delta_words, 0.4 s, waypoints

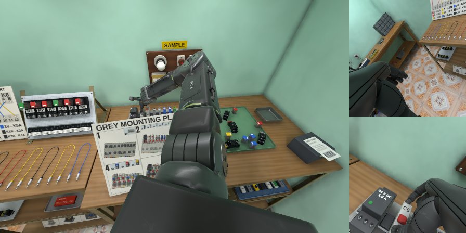R -204 531 641, -30 95 -2, -15 -2 99, 28, tips 15 10 104, 14 63 105, 6 38 53, -8 36 47, -19 35 43. L -506 245 -214, 0 100 0, 97 0 -26, 81, tips 13 10 103, 18 -89 104, 3 -90 105, -11 -90 102, -24 -88 86. Base. Head -75 43. Camera 1407, 0 68 73, 100 0 0

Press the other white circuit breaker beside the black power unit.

R up 8 away 1 tipaway 0 open 5t501496500i501504500m500500500r500499500l500500500 L away 2 B500500500
